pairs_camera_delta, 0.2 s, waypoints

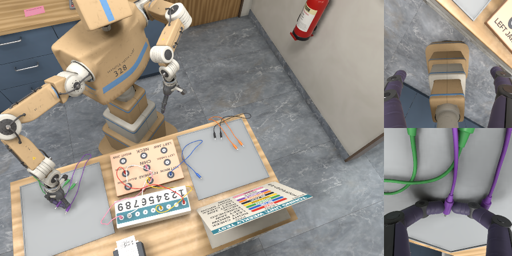R -621 361 1266, -15 72 68, 93 34 -15, 8, tips 0 -13 129, 0 12 130. L -104 -139 1350, -4 48 88, -50 75 -43, 126, tips 0 75 146, 0 -74 147. Base. Camera 1310, 3 -48 -88

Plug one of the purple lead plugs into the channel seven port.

R: position x=+0 y=+0 z=+2 rotation rx=+0.2 ry=+0.0 rz=+0.0 grip=-8 thumb thumb_x=+0 thumb_y=+11 thumb_z=-7 index index_x=+0 index_y=-18 index_z=-12 | L: position x=+0 y=+0 z=+0 | base forward=+0 left=+0 turn_left=+0.0
